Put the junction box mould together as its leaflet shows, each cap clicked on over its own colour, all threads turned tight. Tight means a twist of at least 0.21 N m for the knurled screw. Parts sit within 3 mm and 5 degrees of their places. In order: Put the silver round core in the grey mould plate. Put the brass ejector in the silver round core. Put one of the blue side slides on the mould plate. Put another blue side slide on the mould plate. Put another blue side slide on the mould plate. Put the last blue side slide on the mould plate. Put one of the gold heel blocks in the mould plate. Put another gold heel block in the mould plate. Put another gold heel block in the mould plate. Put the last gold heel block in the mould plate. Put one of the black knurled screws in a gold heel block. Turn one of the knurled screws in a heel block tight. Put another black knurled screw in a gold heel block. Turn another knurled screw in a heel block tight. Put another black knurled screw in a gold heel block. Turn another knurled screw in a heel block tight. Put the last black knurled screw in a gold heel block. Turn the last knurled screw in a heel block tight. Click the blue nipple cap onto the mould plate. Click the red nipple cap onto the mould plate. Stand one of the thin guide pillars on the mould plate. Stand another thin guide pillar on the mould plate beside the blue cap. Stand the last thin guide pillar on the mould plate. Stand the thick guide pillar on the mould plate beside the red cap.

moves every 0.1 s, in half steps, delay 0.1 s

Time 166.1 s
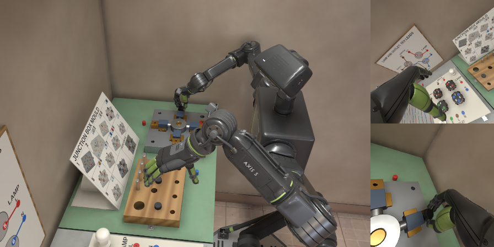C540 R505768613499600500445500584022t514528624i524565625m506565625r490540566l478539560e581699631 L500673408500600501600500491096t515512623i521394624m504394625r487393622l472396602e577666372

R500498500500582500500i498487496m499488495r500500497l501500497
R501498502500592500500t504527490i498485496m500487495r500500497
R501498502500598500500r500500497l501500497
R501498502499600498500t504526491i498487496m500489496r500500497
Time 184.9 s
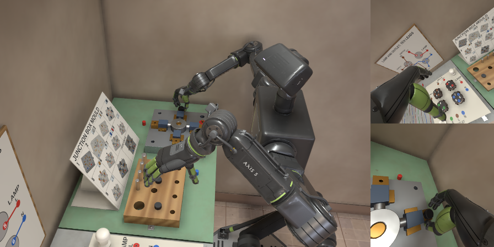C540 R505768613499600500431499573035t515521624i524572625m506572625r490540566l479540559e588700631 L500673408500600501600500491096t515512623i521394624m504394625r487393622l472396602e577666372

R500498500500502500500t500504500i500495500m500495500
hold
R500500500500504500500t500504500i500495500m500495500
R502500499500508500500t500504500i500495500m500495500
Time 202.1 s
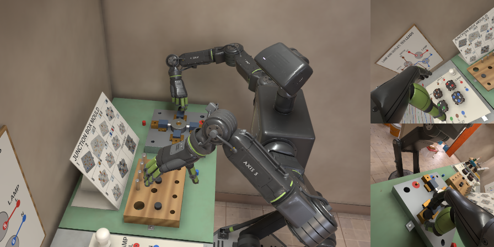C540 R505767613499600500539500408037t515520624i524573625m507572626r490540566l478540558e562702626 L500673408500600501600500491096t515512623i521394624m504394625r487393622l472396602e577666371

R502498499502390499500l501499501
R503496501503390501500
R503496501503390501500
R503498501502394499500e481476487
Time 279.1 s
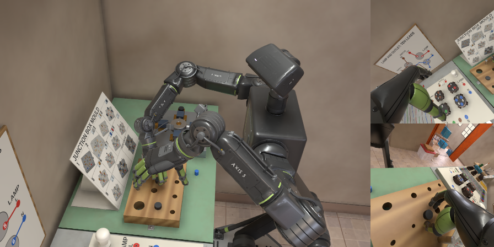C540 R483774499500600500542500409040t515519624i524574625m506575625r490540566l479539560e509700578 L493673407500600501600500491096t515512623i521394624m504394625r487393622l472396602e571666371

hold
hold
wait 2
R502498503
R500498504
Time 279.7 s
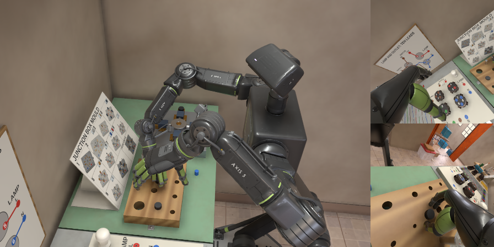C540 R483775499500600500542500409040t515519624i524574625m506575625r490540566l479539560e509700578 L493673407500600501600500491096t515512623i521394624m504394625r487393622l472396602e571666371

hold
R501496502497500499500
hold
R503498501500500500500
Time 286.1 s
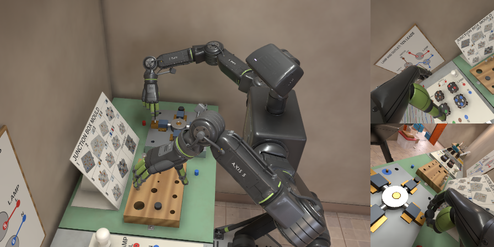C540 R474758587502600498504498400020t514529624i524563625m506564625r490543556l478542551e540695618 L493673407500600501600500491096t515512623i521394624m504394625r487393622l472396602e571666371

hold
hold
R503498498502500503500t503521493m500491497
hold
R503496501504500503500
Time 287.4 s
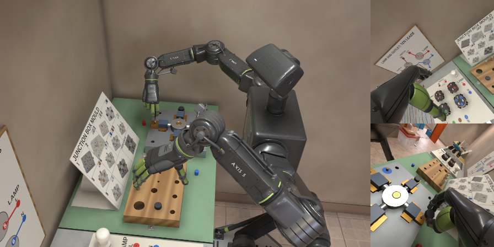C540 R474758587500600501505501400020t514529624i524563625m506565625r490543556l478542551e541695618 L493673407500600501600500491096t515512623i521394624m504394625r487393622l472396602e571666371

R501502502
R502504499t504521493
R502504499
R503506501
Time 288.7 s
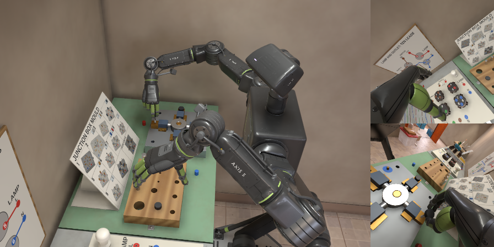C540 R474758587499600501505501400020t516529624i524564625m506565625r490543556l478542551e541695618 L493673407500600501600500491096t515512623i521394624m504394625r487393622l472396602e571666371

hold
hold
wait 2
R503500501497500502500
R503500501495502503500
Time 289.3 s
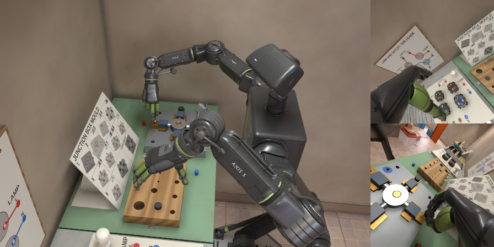C540 R474758587499600501505501400020t516529624i524564625m506565625r490543556l478542551e542695618 L493673407500600501600500491096t515512623i521394624m504394625r487393622l472396602e571666371

R503502501
R502504499
R500504500
R500502500
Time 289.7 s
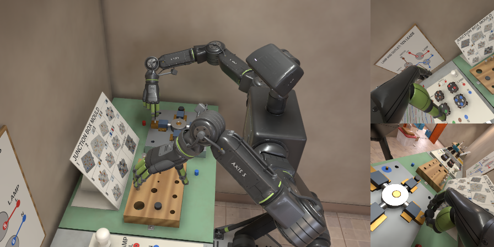C540 R474759587498600499505499400020t516529624i524564625m506565625r490543556l478542551e542696619 L493673407500600501600500491096t515512623i521394624m504394625r487393622l472396602e571666371

R502500499
hold
R503498501
hold
R503500501
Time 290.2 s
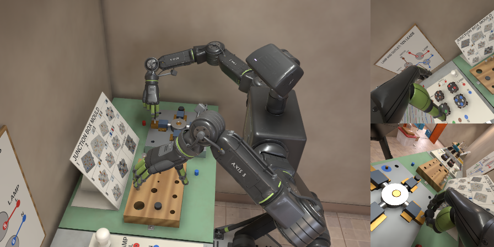C540 R474759587498600499505499400020t516529624i524564625m506565625r490543556l478542551e542696619 L493673407500600501600500491096t515512623i521394624m504394625r487393622l472396602e571666371

R502512499
R502526499
R502532499
R501530502
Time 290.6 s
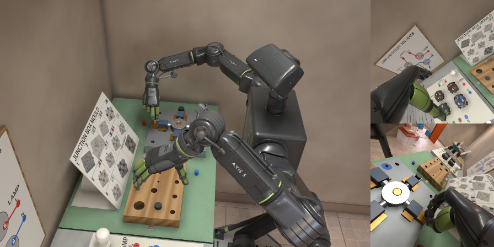C540 R474764587498600499505499400020t516529624i524564625m506565625r490543556l478542551e541698618 L493673407500600501600500491096t515512623i521394624m504394625r487393622l472396602e571666371

R501522502
R503514501
hold
R502500499
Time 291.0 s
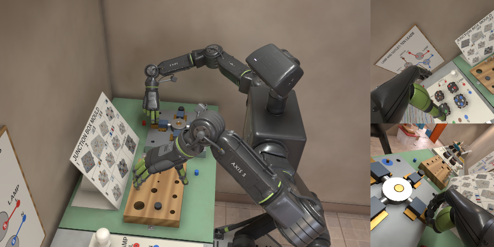C540 R474768588498600499505499400020t516529624i524564625m506565625r490543556l478542551e541700618 L493673407500600501600500491096t515512623i521394624m504394625r487393622l472396602e571666371

hold
hold
R502498499500518500500
R502500499500542500500
R503500501500570500500
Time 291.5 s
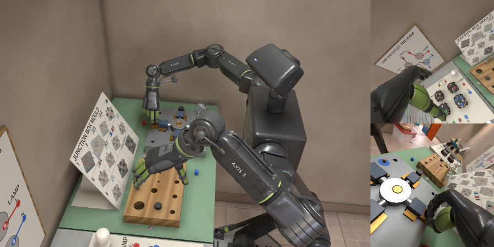C540 R474768587498600499490499400020t516529624i524564625m506565625r490543556l478542551e544699620 L493673407500600501600500491096t515512623i521394624m504394625r487393622l472396602e571666371

R503500501500588500500
R503500501498582501500e560478526
R503500501499564503500
R503500501500536500500
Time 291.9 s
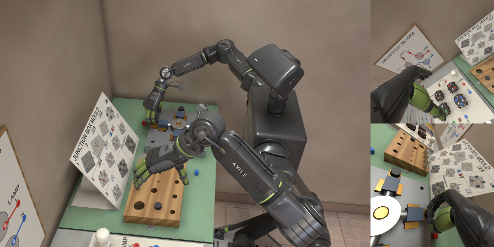C540 R474768587497600500442499419020t516529624i524564625m506565625r490543556l478542551e554696625 L494673407500600501600500491096t515512623i521394624m504394625r487393622l472396602e571666371

R501500502500512500500
hold
hold
R501498502499498498500t502515496i498492498m500492497
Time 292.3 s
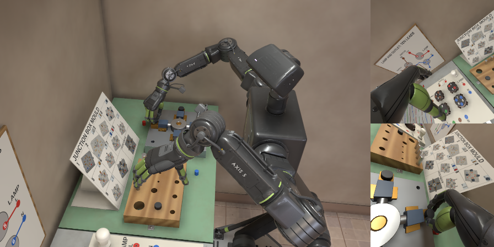C540 R474768587497600501434499425020t516529624i524564625m506565626r490543556l478542551e557695626 L493673407500600501600500491096t515512623i521394624m504394625r487393622l472396602e571666371

R501496502t501505499i499497499m500497499
R500494500498496497500t500499500i500501500m500501500
R502492499498492497500t500497500i500503500m500503500
R502494499499482498500t500495500i500504500m500505500
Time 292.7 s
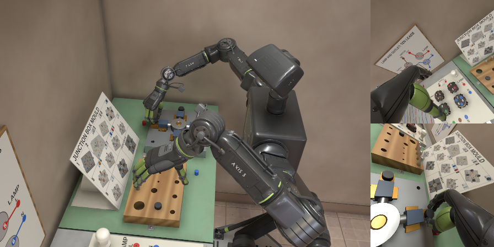C540 R474768587500600499437499423024t516527624i524566625m507567626r490543556l478542551e555695625 L493673407500600501600500491096t515512623i521394624m504394625r487393622l472396602e571666371

R502496499500470500500t499494500i500506500m500507500r500498504l500498504
R502498499500450500500t499496500m500504500l500499503
R500498500501432502500r500498507l501498506
R500498500501414502500r500500504l501500503
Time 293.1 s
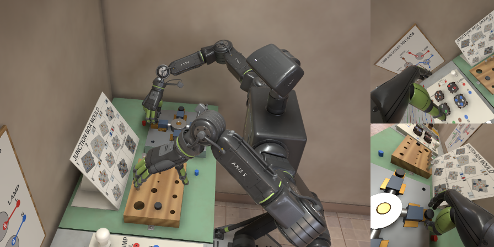C540 R474768587500600500467500406035t515522624i524572625m507572626r490541560l478540555e549697622 L493673407500600501600500491096t515512623i521394624m504394625r487393622l472396602e571666371

R502498499502400499500r500500504l500500503
R501498497502392499500i499500500l500500502
R502498499500392500500r500500502
R502498499501392502500
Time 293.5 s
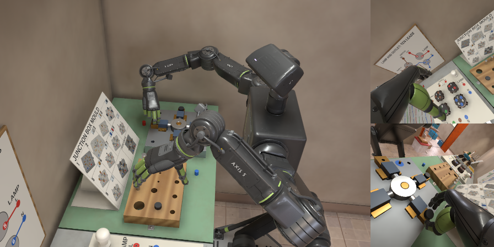C540 R474768587500600499542499409035t515522624i524572625m507572626r490541564l478540558e531701611 L493673407500600501600500491096t515512623i521394624m504394625r487393622l472396602e571666371

R503496501503392501500r500499501l501500501e432498428
R503496501504392500500
R501498502504392500500r500499501
R501500502504392500500
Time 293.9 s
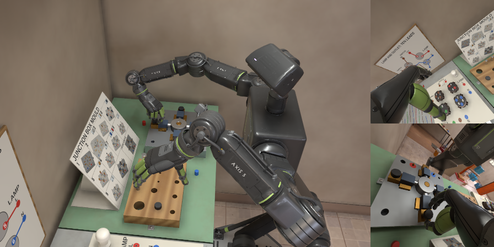C540 R474767587499600499591500458035t515522624i523572625m507572626r490540566l479539559e521700600 L493673407500600501600500491096t515512623i521394624m504394625r487393622l472396602e571666371

R501498502503392501500
R504498503503392501500e493466488
R505498504503392501500
R502498503502392499500
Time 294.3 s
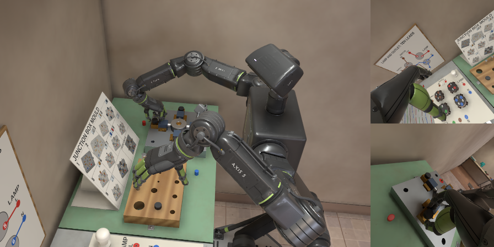C540 R474768587499600500593501536035t515522624i523572625m507572626r490540566l479540559e518696595 L493673407500600501600500491096t515512623i521394624m504394625r487393622l472396602e571666371

R502498503502392499500
R502498503500394500500
R503498501500394500500
R504500503500394500500
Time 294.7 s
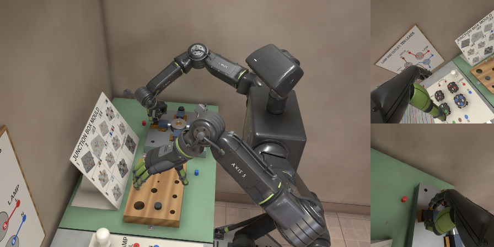C540 R474767587500600500529500596035t515522624i523572625m507572626r490540566l479540559e524688601 L493673407500600501600500491096t515512623i521394624m504394625r487393622l472396602e571666371

R503500501500392500500e551494554
R503500501500392500500e563508563
R501498502500394500500e575520568
R501498502498394501500
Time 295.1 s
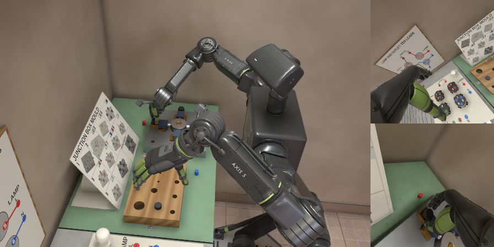C540 R474767587500600500451500587035t515522624i523572625m507572626r490540566l479540559e537688614 L493673407500600501600500491096t515512623i521394624m504394625r487393622l472396602e571666371

R503500501498394501500e593526563
R501498502498394501500
R502498503498396501500
R499496503499410503500e564520528
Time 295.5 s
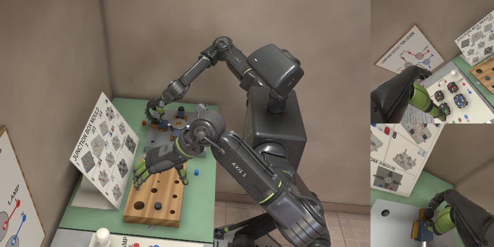C540 R474767587501600500406501535035t515522624i523572625m507572626r490540566l479540559e551692623 L493673407500600501600500491096t515512623i521394624m504394625r487393622l472396602e571666371

R499498503499430503500
R500500504498462501500
R499498503498488501500
hold
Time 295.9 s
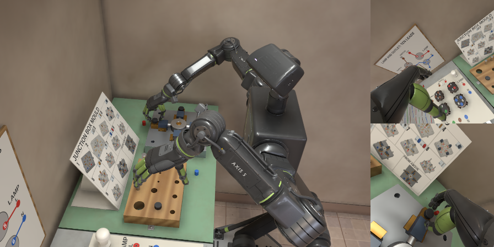C540 R474767587500600500400500493035t515522624i523572625m507572626r490540566l479540559e560695627 L493673407500600501600500491096t515512623i521394624m504394625r487393622l472396602e571666371

R503498501500500500500
hold
hold
R500498500500502500500t500504500i500496500m500494499
hold
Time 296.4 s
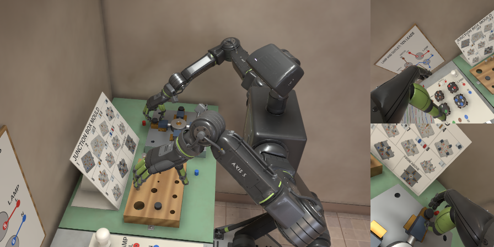C540 R474767587500600500400500494035t515522624i523572625m507572626r490540566l479540559e560695627 L493673407500600501600500491096t515512623i521394624m504394625r487393622l472396602e571666371

R500498500500504500500t500504500i500496500m500494500
R503498501500508500500t500503500i500496500m500495500
R503498501500516500500t500503500i500496500
R503500501500526500500t500503500i500496500m499500500
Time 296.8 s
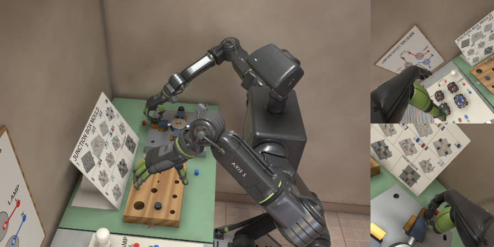C540 R474767587500600500400500498024t515527624i523567625m507566626r490540566l479540559e559695627 L493673407500600501600500491096t515512623i521394624m504394625r487393622l472396602e571666371

R503500501500544500500t500504500i500501500
R504500500500564500500t501510498i499495499m500494498r500501499
R502500499500586500500t503519494i498489497m500489496r500500497l500500497
R500498500500600500500t503521492i498485495m500487494
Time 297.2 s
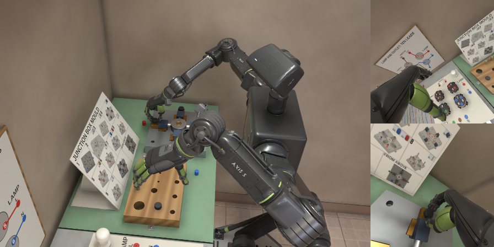C540 R474767587500600500407500536021t514530624i524567626m506565625r491540565l479540559e552695624 L493673407500600501600500491096t515512623i521394624m504394625r487393622l472396602e571666371

R500498500500606500500t504522492r500500497e410494450
R500496500502608499500t504525491i498485495m499487495r500500497l500500498
R500496500502610499500m499488496l501501498
R500496500500610500500i498486496r499500497l501501498
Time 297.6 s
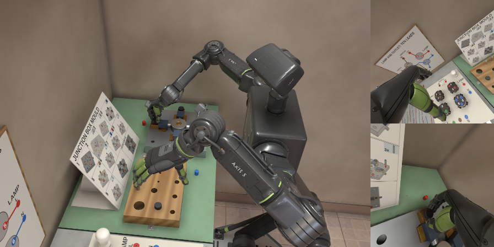C540 R474768587500600500459500591019t514529624i524564625m506562625r491540561l479540555e535695613 L493673407500600501600500491096t515512623i521394624m504394625r487393622l472396602e571666371

R500496500500610500500t504523492i498488496m500491496l500501498e438506443
R501496502500608500500t505521494i498489497m500492497r500501497l500500498e444490442
R501496502500608500500t505518494i498491497m500493497l500500498e449486442
R499496503499610498500t504516496m500494498r500501498e459488447
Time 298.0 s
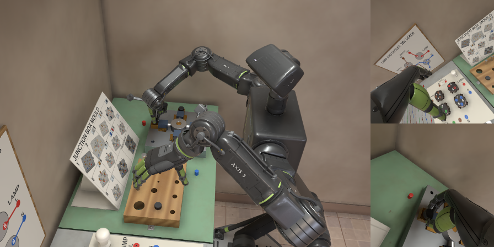C540 R474768587499600500538500593020t514529624i524564625m506562625r490540558l479541553e523695601 L493673407500600501600500491096t515512623i521394624m504394625r487393622l472396602e571666371

R499494503500610500500t504515496i499492498m500495498l500501499
R500494504498610501500t503514496r499501499l500501499
R500496504498610501500i499493498m500495498
R502496503498608501500t504513497m500496498r500501499
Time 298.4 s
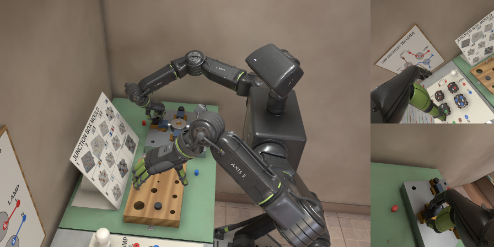C540 R474768587500600500593500536020t514528624i524564625m506562625r490541557l478542551e518699595 L493673407500600501600500491096t515512623i521394624m504394625r487393622l472396602e571666371

R502494503498608501500t504512497r500502499
R502494503498610501500e514510522
R502496503498610501500t504514496
R502494503498610501500
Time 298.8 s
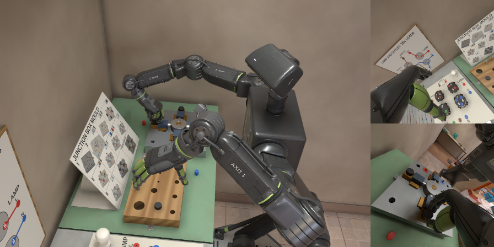C540 R474768587500600501591500459021t514528624i524564625m506562625r490543556l478542551e521702600 L493673407500600501600500491096t515512623i521394624m504394625r487393622l472396602e571666371

R505496504498610501500t505516496i499493498m500495498
R505496504497610502500t505517495i499492498
R504494503497610502500t505518495m500494498
R504494503498610501500
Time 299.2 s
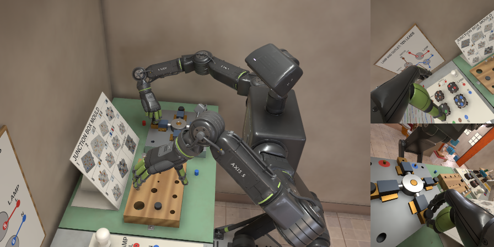C540 R474768587500600501533500406020t514528624i524564625m506562625r490543556l478542551e535702614 L493673407500600501600500491096t515512623i521394624m504394625r487393622l472396602e571666371

R505496502498610501500t506516496
R505496502498608501500m500494498
R505496502498592501500t506514496i499493498
R506496499497572504500m500494498
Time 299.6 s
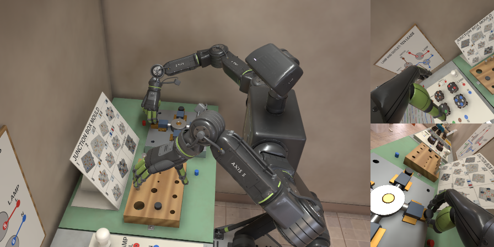C540 R474768588501600501457501410020t514529624i524565626m506563626r490543556l478542551e553700624 L493673407500600501600500491096t515512623i521394624m504394625r487393622l472396602e571666371

R505494497497542504500t506512497m500495498
hold
R503496498t506511497
Ri498493498
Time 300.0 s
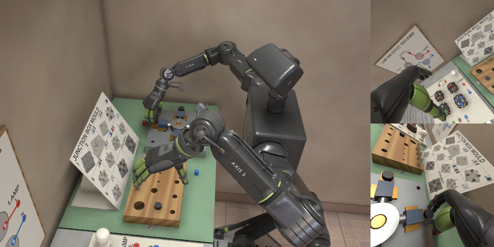C540 R474768588500600500436500424020t514529624i524565626m505564626r490543556l478542551e557699626 L493673408500600501600500491096t515512623i521394624m504394625r487393622l472396602e571666371

R505496497500500500500t504508498i499495498m500496498
Rt501503500i500498500m500499500
R503496498500498500500t500499500i501501500m500501500
R503496498500496500500t500497500i500503500m500503500
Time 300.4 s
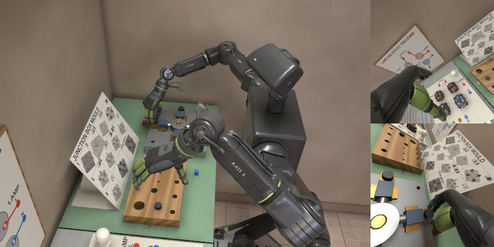C540 R474768587500600500436500424022t514528624i524566626m505564626r490543556l478542551e557699626 L493673407500600501600500491096t515512623i521394624m504394625r487393622l472396602e571666371

R502496499500492500500t500495500i500505500m500505500
R500496500499482503500t500493500i500506500m500508499r500498504l501498502
R500498500499470503500t501496500m501506499r500499503l501498506
R500498500500450500500m501502500r500498506l500499504
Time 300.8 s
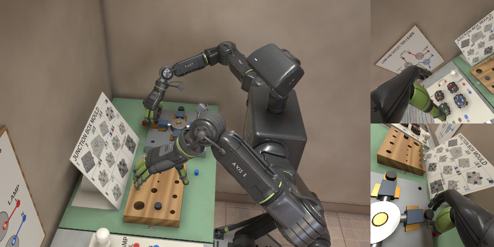C540 R474767587500600500444500417034t514522624i524571626m505572626r490542558l479540552e555700625 L493673407500600501600500491096t515512623i521394624m504394625r487393622l472396602e571666371

R501498502500432500500r500499504l500499502
R500496500500414500500m500499500r500500504l500500502
R500498500501400502500r500500502
R499498498501394502500r500500502l500500502
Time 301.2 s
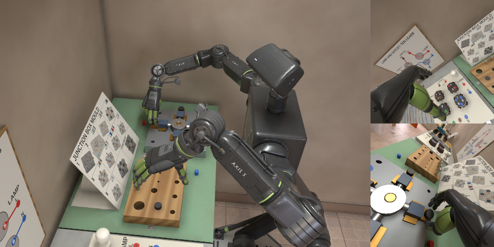C540 R474767588500600500486500401036t515521624i524572626m506572626r490541563l478539556e545702621 L493673407500600501600500491096t515512623i521394624m504394625r487393622l472396602e571666371

R502498499502392499500i499499500r500500502l500500502e411498428
R502498499502392499500r500500502
R500496500503392501500
R503498501503392501500r500499501
